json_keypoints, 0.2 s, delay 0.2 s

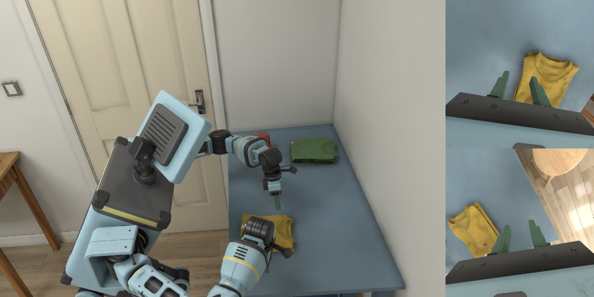R 518 -192 99, 9 17 -98, -34 -92 -19, 38. L 592 119 71, 8 -19 -98, -5 -98 18, 44. Base. Camera 468 -1009 1157, -5 82 -57, 99 -2 -11
{"right": {"points": [507.0, -212.1, 217.0, 527.7, -165.5, 104.6, 508.0, -218.7, 93.8]}, "left": {"points": [582.7, 141.5, 188.8, 590.5, 87.8, 77.1, 593.8, 150.4, 65.5]}, "base": [0.0, 0.0, 0.000]}

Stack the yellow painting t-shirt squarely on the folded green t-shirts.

{"right": {"points": [527.6, -176.1, 204.6, 548.4, -126.0, 93.8, 534.1, -180.6, 81.5]}, "left": {"points": [584.4, 135.1, 183.2, 592.7, 78.2, 73.2, 597.0, 140.3, 59.8]}, "base": [0.1, 0.0, 0.000]}
